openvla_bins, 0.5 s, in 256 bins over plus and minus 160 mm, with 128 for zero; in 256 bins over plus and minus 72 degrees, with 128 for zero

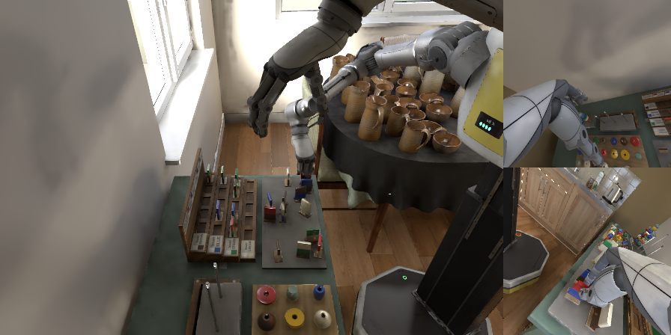R 203 22 1247, 4 80 60, 11 60 -79, 0, tips 17 40 134, 18 59 136, 7 47 77, -11 44 69. L 63 -90 560, 4 77 64, 91 -29 30, 104, tips 9 10 133, 25 -112 135, 6 -113 135, -11 -113 131. Base. Camera 888, -3 -77 -64

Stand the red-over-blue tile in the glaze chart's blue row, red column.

127 119 121 128 131 130 0 128 128 128 128 127 128 128 128 124 128 129 124 128 128 128 128 128 128 255 128 128 128 128 128 128 128 128 128 128 128 128 128 128 128
